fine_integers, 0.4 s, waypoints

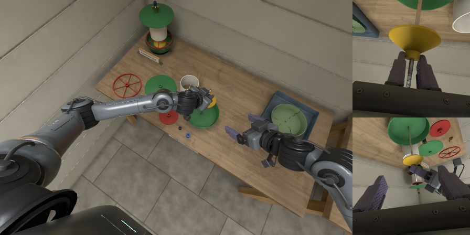R 497 -66 342, 36 61 -71, -87 50 0, 94. L 593 100 254, 74 -19 -64, 25 97 0, 23. Base. Camera 207 30 904, 31 20 -93, 54 -84 0
49706,-6575,34187,-12067,20917,4964,9400,59330,10015,25364,2929,22541,-1342,2327,0,0,0

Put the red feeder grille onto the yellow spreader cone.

49722,-6578,34218,-12067,20912,4964,9400,59329,10060,14045,2935,22527,-1359,48,-3,11,4
